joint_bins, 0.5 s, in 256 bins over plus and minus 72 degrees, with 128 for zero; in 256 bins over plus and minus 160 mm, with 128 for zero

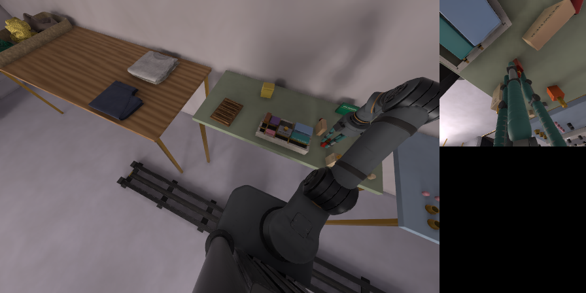R joints 19 -2 46 91 -13 50 -125, 604 -173 49, -1 0 -100, 100 8 -1, 28. Torso joints 759. Base. Camera -2 196 753, 42 20 -89, 43 -90 0

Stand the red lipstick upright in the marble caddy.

128 128 120 127 125 138 128 43 128 128 128 128
